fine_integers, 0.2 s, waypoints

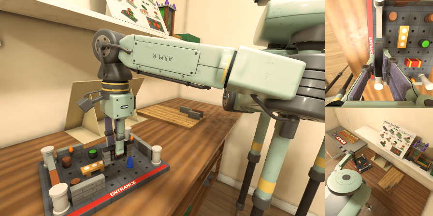R 509 388 136, 0 1 -100, 92 -38 0, 14. Base. Camera 254 662 355, 41 -87 -28, -90 -44 6
50867,38782,13598,-26102,-17449,-103,1415,0,0,0

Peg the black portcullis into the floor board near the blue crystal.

50894,38741,12447,-26107,-17448,-97,0,-2,-19,-1
